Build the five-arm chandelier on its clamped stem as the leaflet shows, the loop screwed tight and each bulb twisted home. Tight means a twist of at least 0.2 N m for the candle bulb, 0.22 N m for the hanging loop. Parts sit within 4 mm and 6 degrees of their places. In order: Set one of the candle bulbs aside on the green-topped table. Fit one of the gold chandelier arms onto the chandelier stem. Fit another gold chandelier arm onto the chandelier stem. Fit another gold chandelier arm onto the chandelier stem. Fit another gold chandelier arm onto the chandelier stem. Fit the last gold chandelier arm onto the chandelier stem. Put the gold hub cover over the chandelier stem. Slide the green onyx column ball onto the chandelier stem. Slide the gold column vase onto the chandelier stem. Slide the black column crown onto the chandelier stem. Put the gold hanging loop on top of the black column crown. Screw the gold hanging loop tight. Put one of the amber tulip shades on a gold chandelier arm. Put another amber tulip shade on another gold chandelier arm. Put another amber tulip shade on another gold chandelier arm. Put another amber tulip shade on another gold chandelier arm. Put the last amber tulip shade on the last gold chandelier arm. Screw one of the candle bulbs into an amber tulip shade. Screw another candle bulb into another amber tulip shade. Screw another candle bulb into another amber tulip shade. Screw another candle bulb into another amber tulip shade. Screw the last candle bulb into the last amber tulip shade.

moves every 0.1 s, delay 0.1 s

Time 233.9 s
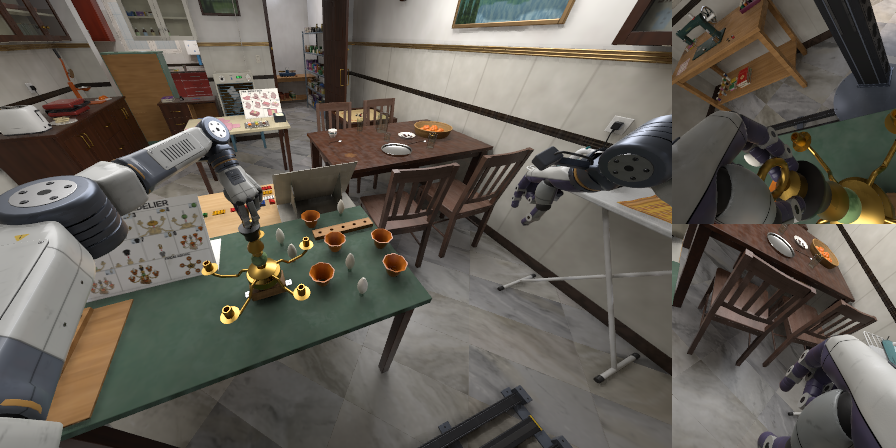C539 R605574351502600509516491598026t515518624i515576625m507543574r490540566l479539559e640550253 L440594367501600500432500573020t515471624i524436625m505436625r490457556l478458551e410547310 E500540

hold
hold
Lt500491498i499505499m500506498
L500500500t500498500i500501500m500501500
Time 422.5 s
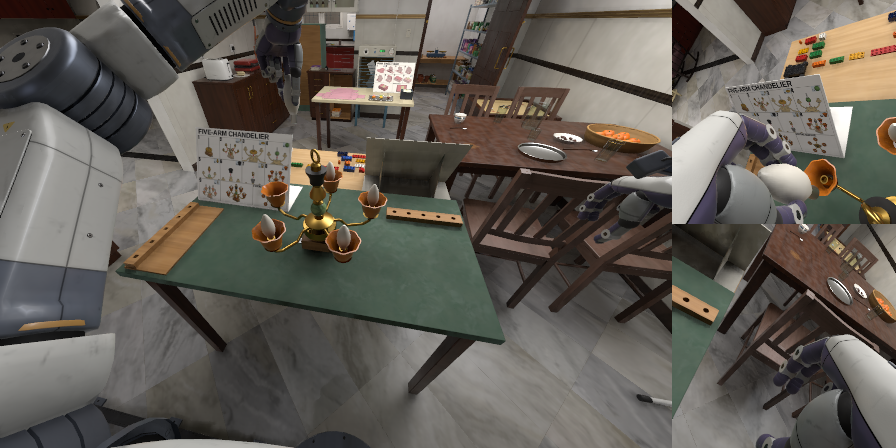C542 R627572329503600508535491593046t515516625i524577626m506578625r490540566l479539559e642547226 L474531389499600498550499414028t515475624i523431625m506432625r490458556l478459551e429516318 E511542

L477552515500491500500e483523506
L478559515500491500500e482526505
L479560514500491500500e485527505
L479560514500491500500e489527505
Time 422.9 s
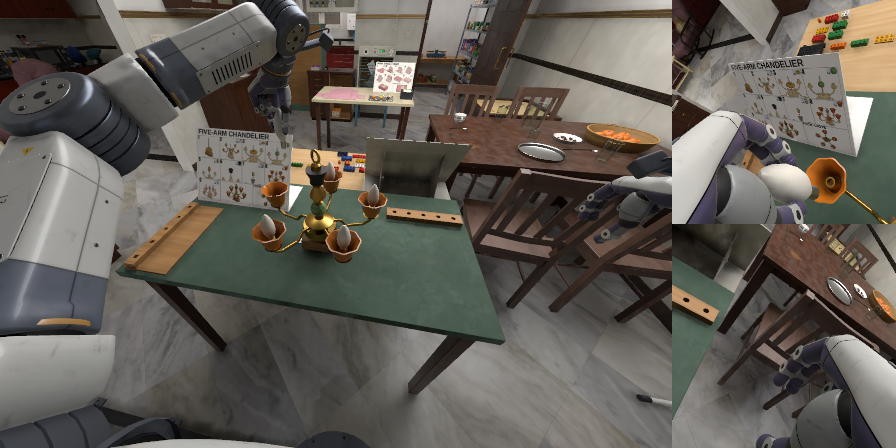C542 R627572329503600508535491593046t515516625i524577626m506578625r490540566l479539559e642547226 L463555396500600498563498422028t515475624i523431625m506432625r490458556l478459551e421529321 E511542

L479559514500491500500
L479558514500491500500
L479556513500491500500
L483547511500493500500
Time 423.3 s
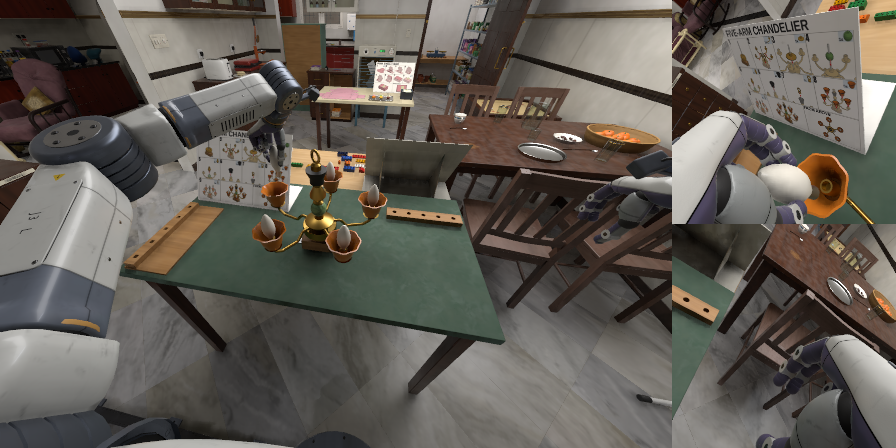C542 R627572329503600508535492593046t515516625i524577626m506578625r490540566l479539559e642547226 L456577402500600498571498430028t515475624i523431625m506432625r490458556l478459551e419537322 E511542

L488533508500495500500
L494517504
hold
hold
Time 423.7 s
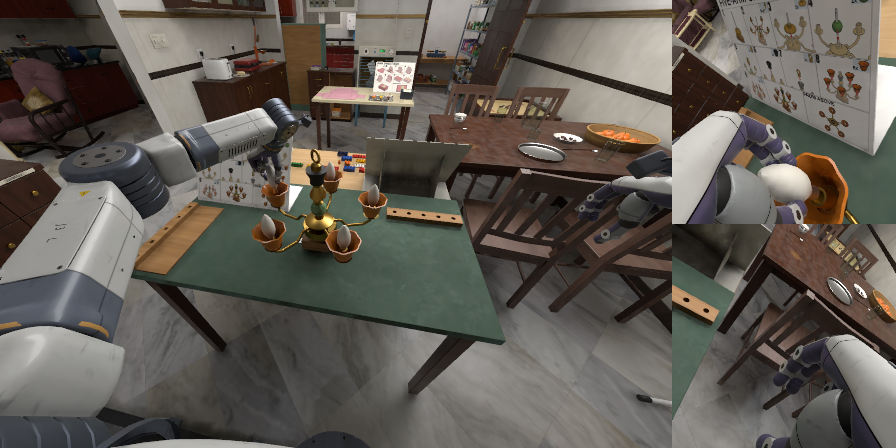C542 R627572329503600508535492593046t515516625i524577626m506578625r490540566l479539559e643547226 L450592405500600497576498436028t515475624i523431625m506432625r490458556l478459551e419545323 E511542

hold
Lt500487497i500507499r500499499
L500502500
L500505499499500499500e500498500
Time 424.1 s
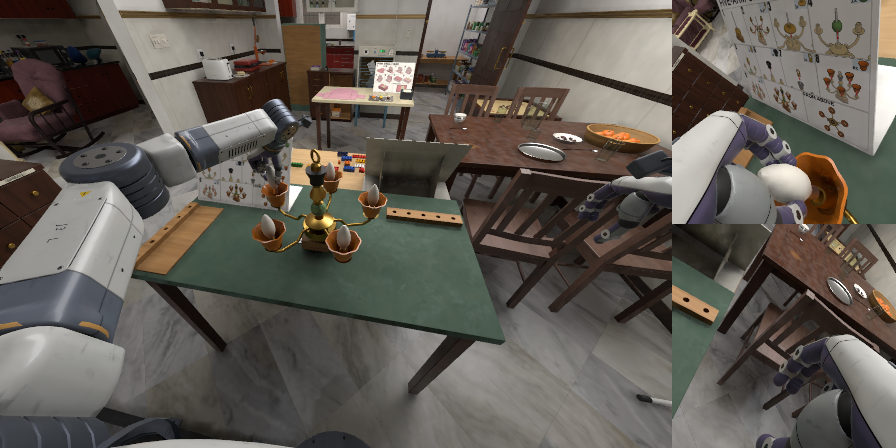C542 R627572329503600508535492593046t515516625i524577626m506578625r490540566l479539559e642547226 L450592405500600498576498435028t515475624i524431625m506432625r490457556l478459551e418545323 E511542

L499508499
L499509500499500499500
L500509500
L500506500
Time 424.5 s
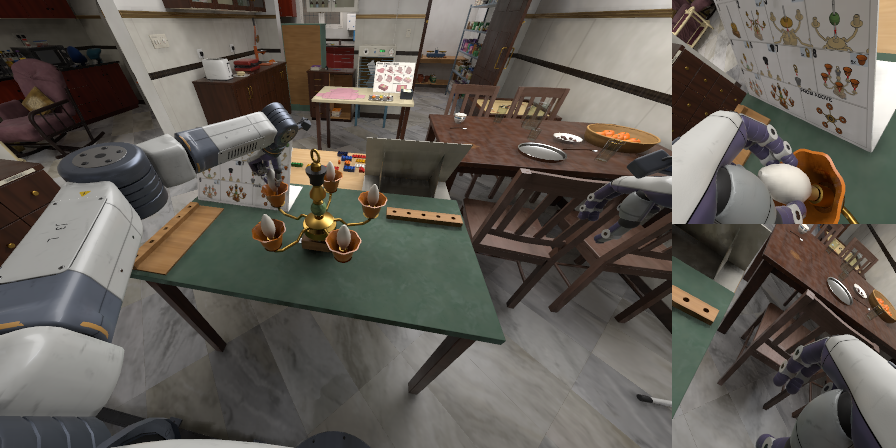C542 R627572329503600508535491593046t515516625i524577626m506578625r490540566l479539559e642547226 L450595405501600496576497436028t514475624i524432625m506432625r490457556l478459551e418545323 E511542

L500503500
hold
Lt502487497
hold
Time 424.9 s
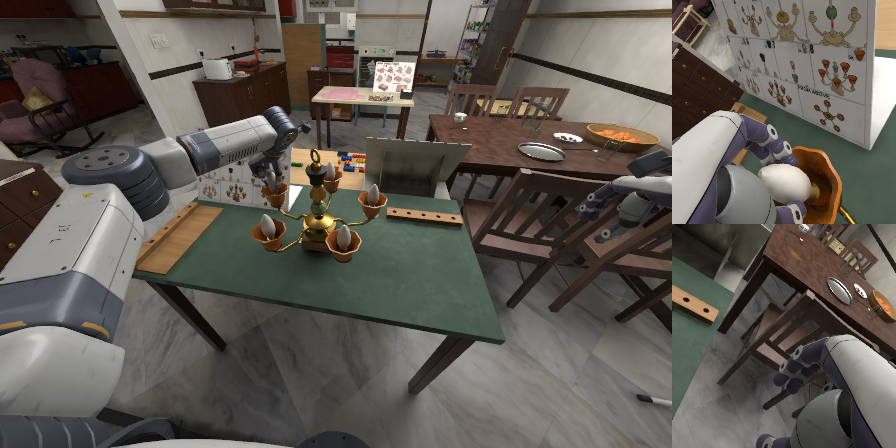C542 R627572329503600508535491593046t515516625i524577626m506578625r490540566l479539559e642547226 L450596405502600496576496436028t514475624i524432625m506432625r490457556l478459551e418546323 E511542

hold
hold
hold
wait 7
Lt503487497
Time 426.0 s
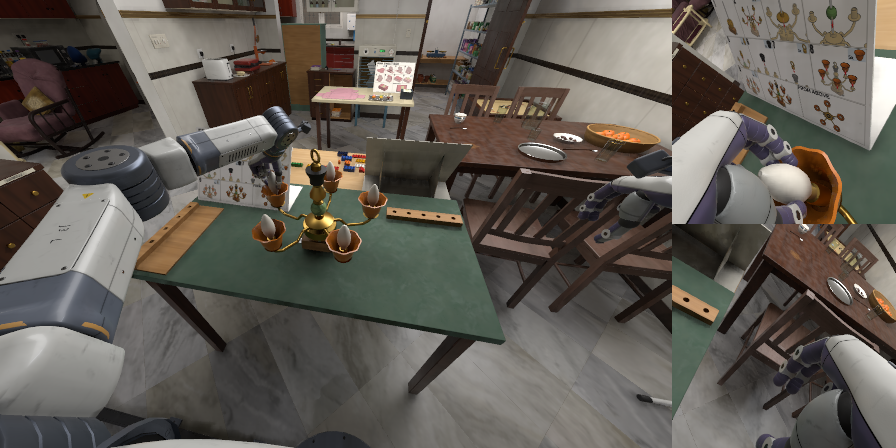C542 R627572329503600508535492593046t515516625i524577626m506578625r490540566l479539559e642547226 L450596405502600496576496436028t515475624i524432625m506432625r490457556l478459551e418546323 E511542

hold
L500501500t503478493i498511497m499510496r500500501l501500501
L500502499t504466487i497517495m499515494
L500503499m499515494
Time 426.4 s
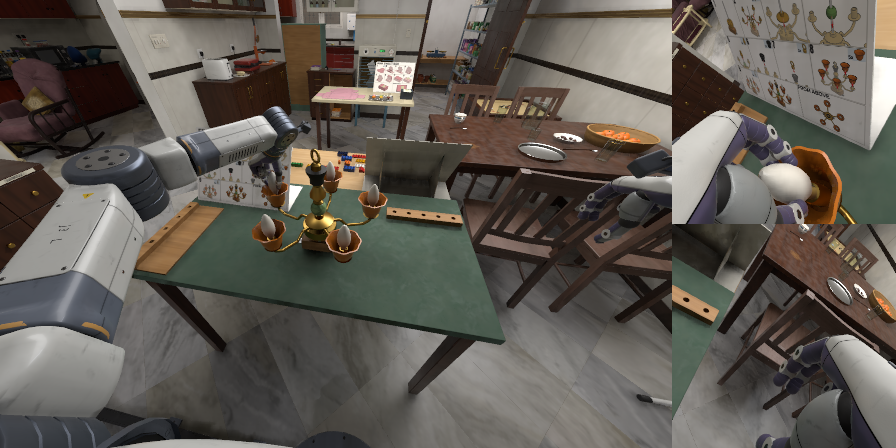C542 R627572329503600508535492593046t515516625i524577626m506578625r490540566l479539559e642547226 L450597405502600496576496436027t516474624i524432625m506432624r490457556l478459551e418546323 E511542

L500505500t503466486i498519494m500516494
L500505500i498519494r500500499l500500499
L500504500
R500500500 L500503501500504500500
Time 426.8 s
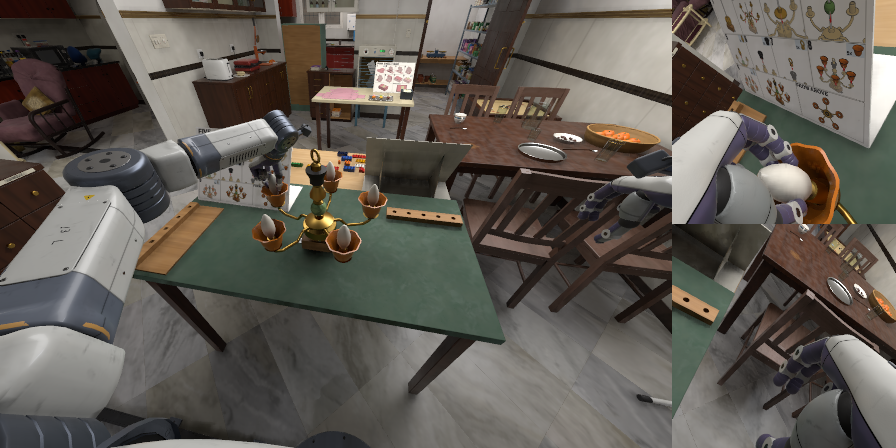C542 R627572329503600508535491593046t515516625i524577626m506578625r490540566l479539559e642547226 L450598405502600496576496436026t516473624i525432625m506433625r490457556l478459551e418547323 E511542

L500503501500511500500
L500503501500519499500t504467487i497518495
L500502501500528499500t503468488i497517495
L500502500500533499500
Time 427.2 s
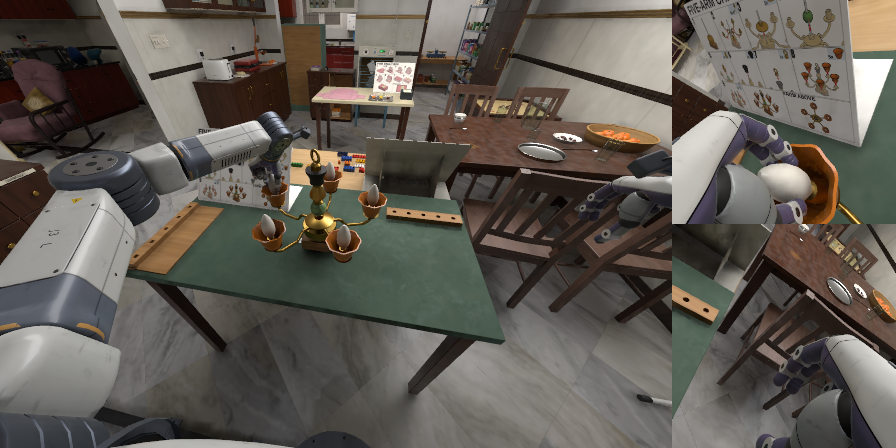C542 R627572329503600508535491593046t515516625i524577626m506578625r490540566l479539559e642547226 L450598405501600496557496418026t515474624i525432625m506433625r490457556l478459551e411548321 E511542

L500502500500535499500t503470489i497516495m499514495e475502488
L500502500500535499500t503471490
L500502500500535499500t503472490i498515495m500513495
L500502500500531499500
